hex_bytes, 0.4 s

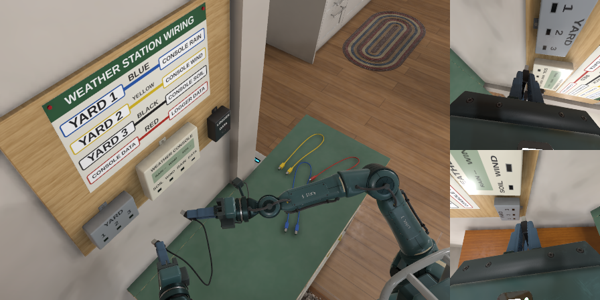R -96 890 478, -99 11 -6, 9 96 26, 12. L -172 894 382, -35 19 92, 6 -97 22, 12. Base. Camera 1304, -1 79 62, 100 1 0

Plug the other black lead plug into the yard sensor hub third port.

8846D68AF8E096EAF5FF88E398580D5E8731690FF1800800800
